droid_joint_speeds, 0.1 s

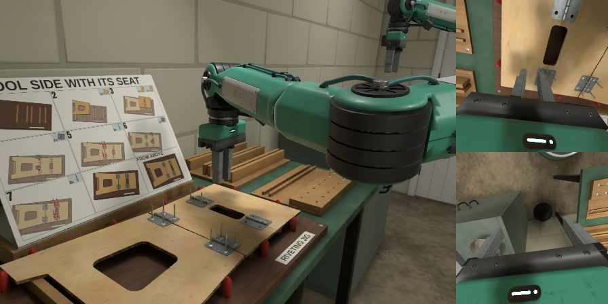R joints 142 64 -119 115 -63 99 -132, 458 -344 320, 0 0 -100, 0 100 0, 110. L joints 74 57 -71 88 81 -95 29, 630 415 84, 1 0 -100, 0 100 0, 20. Torso joints 578. Base. Camera 218 972 338, 56 -78 -27, -81 -59 4

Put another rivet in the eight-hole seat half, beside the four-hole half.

[0.00, 0.00, 0.00, 0.00, 0.00, 0.00, 0.00, 0.00, -0.06, -0.18, 0.03, 0.44, -0.04, -0.07, 0.60, 0.82, 0.001, 0.000, 0.000, 0.00]
